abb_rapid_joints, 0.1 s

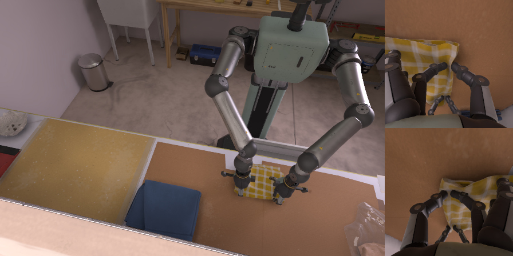R joints 92 13 -121 65 -54 16 -34, 649 -94 874, 5 14 -99, -100 0 -5, 4, tips 0 -11 144, 23 92 137, 0 10 145, -23 93 137. L joints 84 12 -104 59 -66 6 -41, 649 67 877, 5 -13 -99, 100 1 5, 6, tips 0 13 144, 23 -93 137, 0 -10 145, -23 -92 137. Torso joints 790. Base. Camera 1161 -226 1979, -59 -13 -79, -22 97 1
T_ROB_R: MoveAbsJ [91.6,13.4,-120.7,64.6,-54.4,16.0,-34.1], vmax, fine, tool0;
T_ROB_R: g_MoveTo 4.0;
T_ROB_R: Set_thumb [0.0,-11.3,144.2];
T_ROB_R: Set_index [23.0,92.4,136.7];
T_ROB_R: Set_middle [0.0,10.4,145.2];
T_ROB_R: Set_ring [-23.0,92.7,136.9];
T_ROB_L: MoveAbsJ [84.5,12.0,-104.5,58.5,-66.0,6.2,-41.2], vmax, fine, tool0;
T_ROB_L: g_MoveTo 6.1;
T_ROB_L: Set_thumb [0.0,13.4,143.9];
T_ROB_L: Set_index [23.0,-92.9,136.7];
T_ROB_L: Set_middle [0.0,-10.4,145.2];
T_ROB_L: Set_ring [-23.0,-92.1,137.2];
Set_torso [790.4];
Set_base [0.0,0.0,0.0];

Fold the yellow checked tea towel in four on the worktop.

T_ROB_R: MoveAbsJ [92.0,13.8,-120.5,65.3,-54.5,15.7,-33.9], vmax, fine, tool0;
T_ROB_R: g_MoveTo 30.5;
T_ROB_R: Set_thumb [0.0,-25.1,145.0];
T_ROB_R: Set_index [23.0,101.2,130.3];
T_ROB_R: Set_middle [0.0,23.6,146.6];
T_ROB_R: Set_ring [-23.0,102.1,129.7];
T_ROB_L: MoveAbsJ [84.6,12.3,-104.3,59.1,-66.0,5.9,-41.0], vmax, fine, tool0;
T_ROB_L: g_MoveTo 34.7;
T_ROB_L: Set_thumb [0.0,26.7,144.9];
T_ROB_L: Set_index [23.0,-102.8,129.2];
T_ROB_L: Set_middle [0.0,-24.9,146.5];
T_ROB_L: Set_ring [-23.0,-101.6,129.4];
Set_base [0.1,0.0,0.0];
